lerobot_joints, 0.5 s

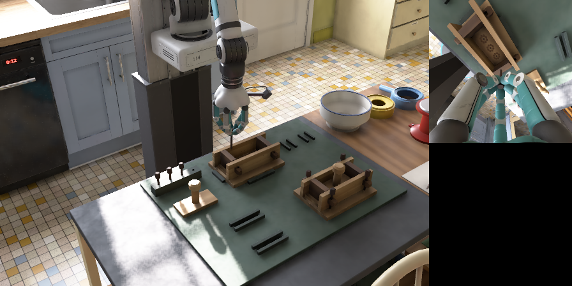R joints 17 19 128 -1 33 75, 450 -117 173, 0 -1 -100, -2 -100 1, 10, tips 0 -12 147, 12 -4 146, 8 11 146, -8 11 146, -12 -4 146. Torso joints 755. Base. Camera 1406 -825 956, -68 46 -57, 57 82 -2
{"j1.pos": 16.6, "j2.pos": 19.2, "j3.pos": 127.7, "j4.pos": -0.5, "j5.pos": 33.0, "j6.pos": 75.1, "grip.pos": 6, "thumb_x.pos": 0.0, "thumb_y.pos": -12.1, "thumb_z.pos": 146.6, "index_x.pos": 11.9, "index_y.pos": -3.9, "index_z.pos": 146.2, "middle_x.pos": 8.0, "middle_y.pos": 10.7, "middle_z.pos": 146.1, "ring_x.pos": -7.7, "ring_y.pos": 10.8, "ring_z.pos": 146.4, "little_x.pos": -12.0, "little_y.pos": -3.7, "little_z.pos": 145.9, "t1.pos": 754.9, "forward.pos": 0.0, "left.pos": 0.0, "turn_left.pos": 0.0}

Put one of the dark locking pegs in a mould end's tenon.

{"j1.pos": 1.3, "j2.pos": 22.8, "j3.pos": 122.7, "j4.pos": 0.1, "j5.pos": 34.4, "j6.pos": 89.8, "grip.pos": 0, "thumb_x.pos": 0.0, "thumb_y.pos": -1.3, "thumb_z.pos": 140.5, "index_x.pos": -2.3, "index_y.pos": 0.8, "index_z.pos": 137.5, "middle_x.pos": -0.5, "middle_y.pos": -1.1, "middle_z.pos": 137.1, "ring_x.pos": 1.3, "ring_y.pos": -1.1, "ring_z.pos": 137.3, "little_x.pos": 1.0, "little_y.pos": 0.9, "little_z.pos": 137.4, "t1.pos": 754.9, "forward.pos": 0.1, "left.pos": 0.0, "turn_left.pos": 0.0}
